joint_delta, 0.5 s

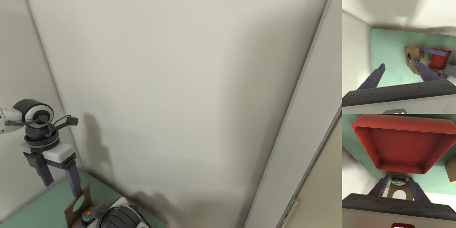R joints 26 -9 -50 84 6 -61 11, 508 183 20, 53 50 -69, -69 73 0, 69. L joints 103 37 -112 77 -79 79 11, 557 262 134, 2 5 -100, -44 -89 -5, 102. Torso joints 372. Base. Camera 159 -15 570, 87 -15 -46, -16 -99 0

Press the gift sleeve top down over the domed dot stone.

R502498500490502498499500 L492490497536485483548500
